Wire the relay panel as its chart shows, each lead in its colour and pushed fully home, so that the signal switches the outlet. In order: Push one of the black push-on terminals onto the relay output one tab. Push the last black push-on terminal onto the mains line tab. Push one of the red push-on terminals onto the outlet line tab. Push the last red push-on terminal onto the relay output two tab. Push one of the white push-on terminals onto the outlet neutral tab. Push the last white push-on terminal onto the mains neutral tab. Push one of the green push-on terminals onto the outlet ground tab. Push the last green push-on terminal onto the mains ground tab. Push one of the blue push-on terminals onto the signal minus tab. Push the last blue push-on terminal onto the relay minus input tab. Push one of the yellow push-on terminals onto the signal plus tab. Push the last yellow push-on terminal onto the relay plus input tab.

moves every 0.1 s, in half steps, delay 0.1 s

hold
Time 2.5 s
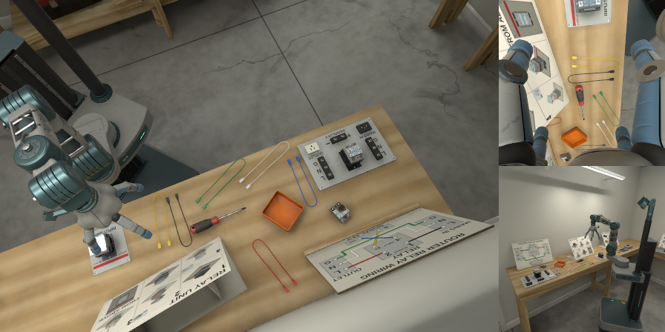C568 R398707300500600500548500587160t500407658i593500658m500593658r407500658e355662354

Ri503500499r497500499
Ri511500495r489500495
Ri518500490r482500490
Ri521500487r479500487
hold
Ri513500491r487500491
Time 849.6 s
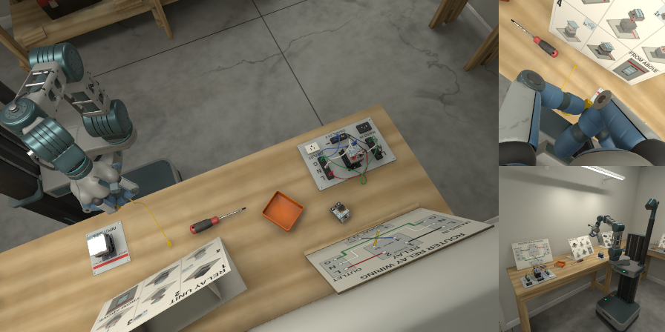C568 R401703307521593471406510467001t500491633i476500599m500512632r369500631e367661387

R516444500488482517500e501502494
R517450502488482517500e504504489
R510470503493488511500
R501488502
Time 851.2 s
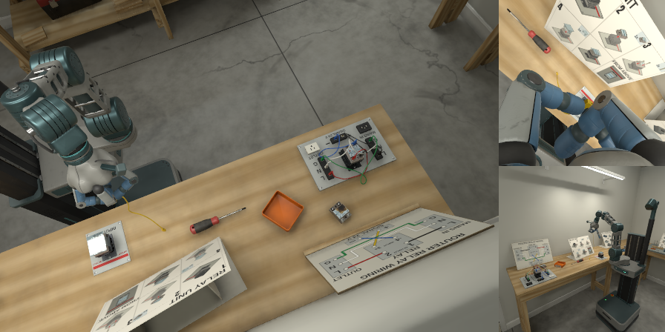C568 R404691306514592464411496455001t500491633i476500599m500512632r369500631e368662384

hold
hold
hold
hold
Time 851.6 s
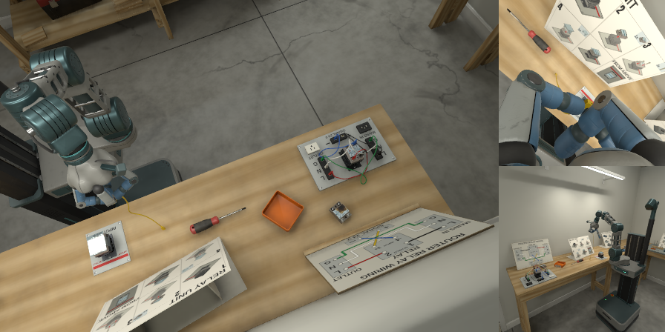C568 R404691306514592464411496455001t500491633i476500599m500512632r369500631e368662384

hold
hold
hold
hold
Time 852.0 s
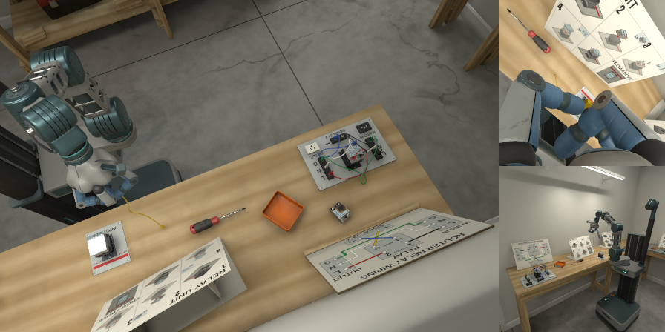C568 R404691306514592464411496455001t500491633i476500599m500512632r369500631e368662384

hold
hold
hold
hold
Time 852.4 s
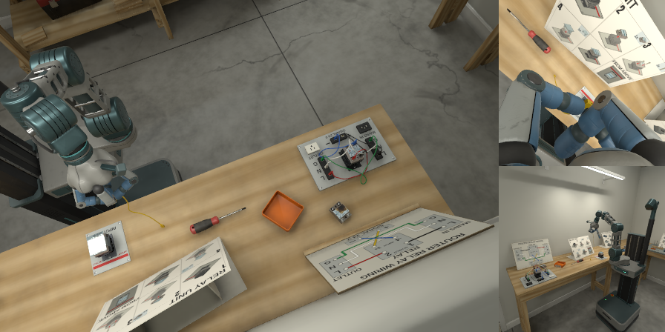C568 R404691306514592464411496455001t500491633i476500599m500512632r369500631e368662384

hold
hold
hold
hold
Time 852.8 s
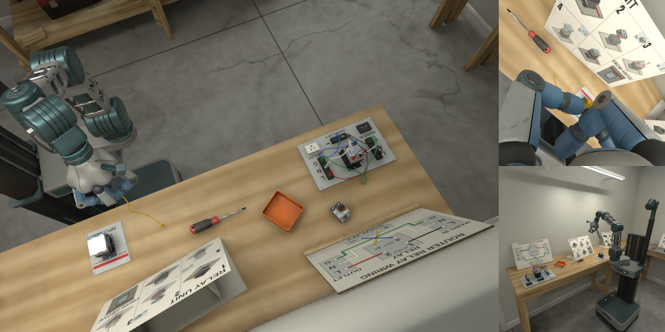C568 R404691306514592464411496455001t500491633i476500599m500512632r369500631e368662384

R511488507497484510500
R521478514494468518500
R528480519495456522500
R530490522497448522500
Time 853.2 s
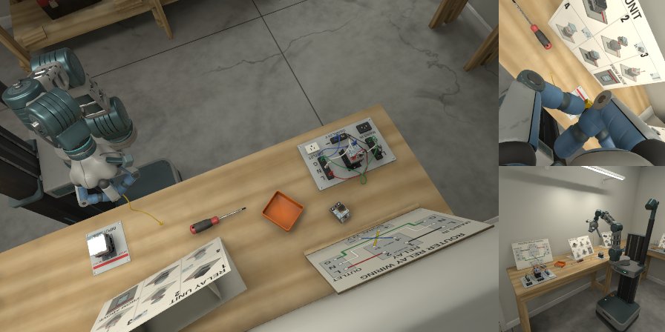C568 R407688308511592463419487442001t500491633i476500599m500512632r369500631e369662383

R531494524499442521500
R531496526499440521500
R531496526498442520500
R533496525498442520500
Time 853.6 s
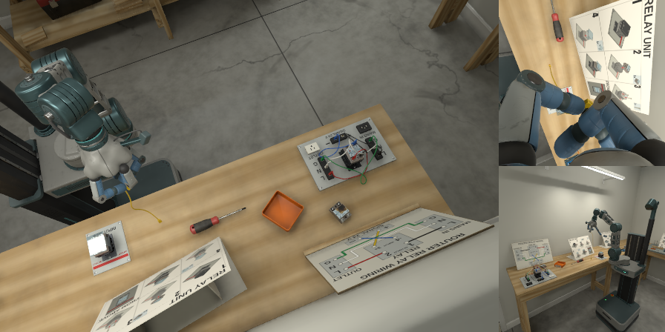C568 R413687314511594467453475415001t500491633i476500599m500512632r369500631e370662382

R533496525499442518500
R534496527499440518500
R533498525498440517500
R533500525500440516500
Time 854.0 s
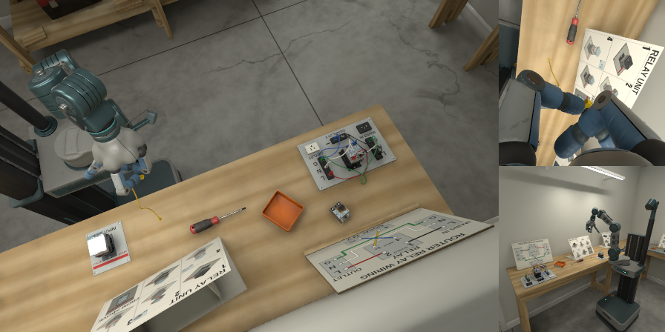C568 R420686319511595470497471405001t500491633i476500599m500512632r369500631e371662380

R533500525500440513500
R531500524500440510500
R531502524500440510500
R533504522499440508500
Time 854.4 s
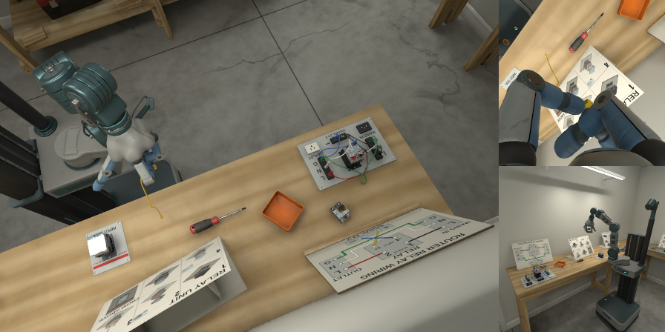C568 R427686324514596476540472413001t500491633i476500599m500512632r369500631e371662378

R535504521499438506500
R533504522499438506500
R533502522498438504500
R533504522497440505500
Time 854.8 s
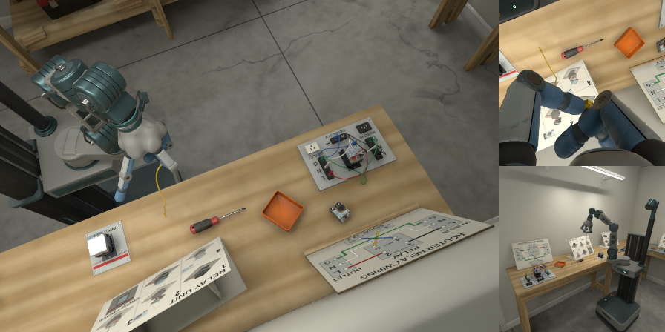C568 R434686329519597482575474440001t500491633i476500599m500512632r369500631e371662375

R533504522495440504500
R534502524496438501500
R533502522496438501500
R533502522494440499500
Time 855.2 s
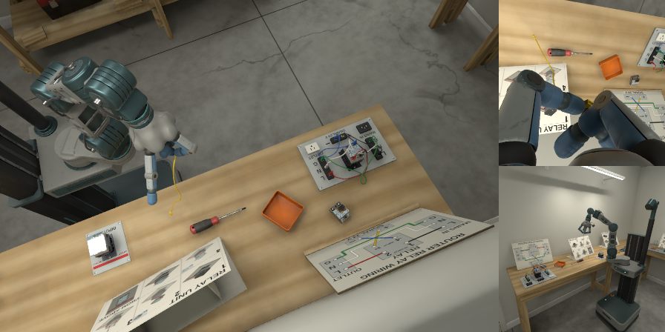C568 R442687334523597488595475479001t500491633i476500599m500512632r369500631e372662371

R533504522494442499500
R529504520496446498500
R521502514496460498500
R515500509498474497500
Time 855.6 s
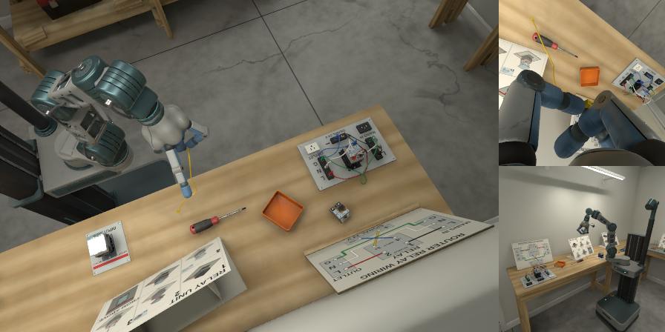C568 R448688339527596495595475519001t500491633i476500599m500512632r369500631e373662365

R508498507499486498500
hold
R500500500
hold
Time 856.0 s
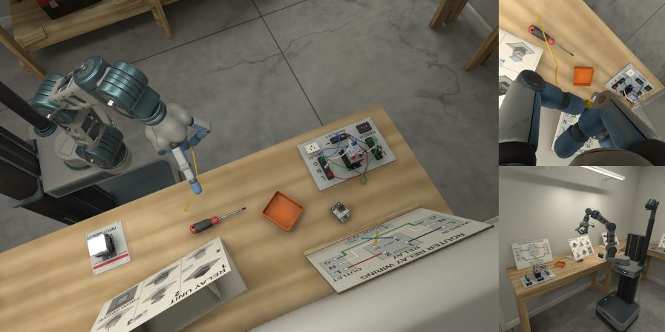C568 R449688340528596496593474528001t500491633i476500599m500512632r369500631e373662363

hold
hold
hold
hold
